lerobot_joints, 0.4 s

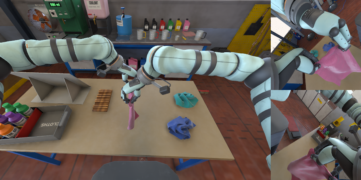R joints 85 47 -67 116 119 -66 9, 342 17 1170, -1 0 -100, -6 100 0, 0, tips 15 37 101, 17 51 105, 4 48 104. L joints 93 52 -80 101 131 -58 -10, 435 23 1169, 0 0 -100, -6 100 0, 0, tips 14 -39 101, 17 -50 106, 3 -49 105. Torso joints 372. Base. Head 0 45. Camera 87 0 1505, 69 0 -72, 0 -100 0
{"right_j1.pos": 85.0, "right_j2.pos": 47.4, "right_j3.pos": -67.0, "right_j4.pos": 116.2, "right_j5.pos": 118.9, "right_j6.pos": -66.3, "right_j7.pos": 9.2, "right_grip.pos": 0, "right_thumb_x.pos": 14.9, "right_thumb_y.pos": 36.8, "right_thumb_z.pos": 101.4, "right_index_x.pos": 16.8, "right_index_y.pos": 50.6, "right_index_z.pos": 105.1, "right_middle_x.pos": 4.3, "right_middle_y.pos": 47.6, "right_middle_z.pos": 104.3, "left_j1.pos": 93.1, "left_j2.pos": 52.3, "left_j3.pos": -80.3, "left_j4.pos": 101.0, "left_j5.pos": 130.9, "left_j6.pos": -58.2, "left_j7.pos": -10.3, "left_grip.pos": 0, "left_thumb_x.pos": 14.4, "left_thumb_y.pos": -38.9, "left_thumb_z.pos": 101.3, "left_index_x.pos": 17.4, "left_index_y.pos": -50.1, "left_index_z.pos": 105.6, "left_middle_x.pos": 2.7, "left_middle_y.pos": -48.9, "left_middle_z.pos": 104.8, "t1.pos": 372.3, "forward.pos": 0.0, "left.pos": 0.0, "turn_left.pos": 0.0, "pan.pos": 0.1, "tilt.pos": 45.0}

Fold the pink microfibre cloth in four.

{"right_j1.pos": 85.0, "right_j2.pos": 47.6, "right_j3.pos": -67.0, "right_j4.pos": 116.4, "right_j5.pos": 118.8, "right_j6.pos": -66.2, "right_j7.pos": 9.2, "right_grip.pos": 0, "right_thumb_x.pos": 17.7, "right_thumb_y.pos": 63.5, "right_thumb_z.pos": 85.1, "right_index_x.pos": 16.6, "right_index_y.pos": 26.1, "right_index_z.pos": 92.8, "right_middle_x.pos": 4.3, "right_middle_y.pos": 37.2, "right_middle_z.pos": 98.6, "left_j1.pos": 93.1, "left_j2.pos": 52.1, "left_j3.pos": -80.3, "left_j4.pos": 100.9, "left_j5.pos": 130.8, "left_j6.pos": -58.2, "left_j7.pos": -10.2, "left_grip.pos": 0, "left_thumb_x.pos": 17.6, "left_thumb_y.pos": -64.5, "left_thumb_z.pos": 85.2, "left_index_x.pos": 16.4, "left_index_y.pos": -24.3, "left_index_z.pos": 92.2, "left_middle_x.pos": 3.9, "left_middle_y.pos": -37.3, "left_middle_z.pos": 98.9, "t1.pos": 372.3, "forward.pos": -0.1, "left.pos": -0.1, "turn_left.pos": 0.0, "pan.pos": 0.1, "tilt.pos": 45.0}
